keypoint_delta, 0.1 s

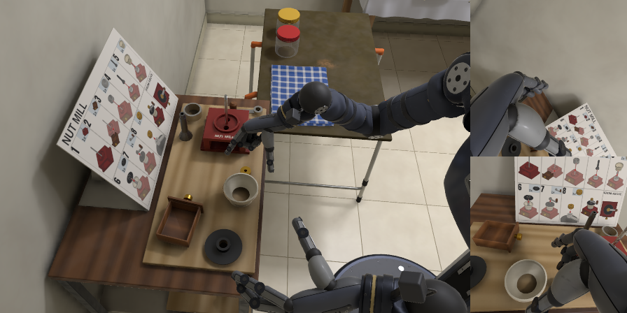R 29 769 577, -23 87 -43, -90 -3 43, 72, tips 15 -12 123, 15 105 124, 6 44 74, -10 40 67, -22 39 59. L 47 538 233, -60 9 80, 75 -29 59, 96, tips 15 12 123, 21 -106 124, 4 -106 125, -13 -107 122, -28 -104 102. Base. Camera 900, -1 80 61, 100 1 0

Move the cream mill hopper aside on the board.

R483527474517505512508509512t500500500i500500501m500500500r500500500l500500500 L500500500500500500500500500
